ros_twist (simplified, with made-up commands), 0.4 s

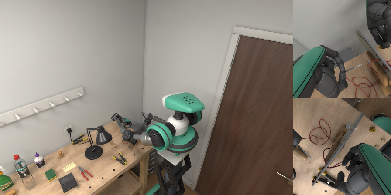R 406 43 161, 15 90 -41, 5 -42 -91, 6, tips 18 31 106, 18 63 108, 6 43 74, -10 40 66, -21 39 60. L 532 39 154, -17 -8 -98, 1 100 -8, 0, tips 17 -38 107, 21 -51 108, 7 -45 62, -10 -43 55, -22 -42 50. Base. Camera -566 968 1406, 58 -62 -52, -72 -70 3

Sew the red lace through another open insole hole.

right_twist: {linear: {x: 0.028, y: 0.015, z: -0.011}, angular: {x: 0.09, y: 0.07, z: -0.10}}
right_gripper: {position: 0.007}
right_thumb: {thumb_x: 0.000, thumb_y: 0.000, thumb_z: 0.000}
right_index: {index_x: 0.000, index_y: 0.000, index_z: 0.000}
right_middle: {middle_x: 0.000, middle_y: 0.000, middle_z: 0.000}
right_ring: {ring_x: 0.000, ring_y: 0.000, ring_z: 0.000}
right_little: {little_x: 0.000, little_y: 0.000, little_z: 0.000}
left_twist: {linear: {x: 0.000, y: 0.000, z: 0.000}, angular: {x: 0.00, y: 0.00, z: 0.00}}
left_gripper: {position: 0.000}
left_thumb: {thumb_x: 0.000, thumb_y: 0.000, thumb_z: 0.000}
left_index: {index_x: 0.000, index_y: 0.000, index_z: 0.000}
left_middle: {middle_x: 0.000, middle_y: 0.000, middle_z: 0.000}
left_ring: {ring_x: 0.000, ring_y: 0.000, ring_z: 0.000}
left_little: {little_x: 0.000, little_y: 0.000, little_z: 0.000}
cmd_vel: {linear: {x: 0.000, y: 0.000}, angular: {z: 0.000}}
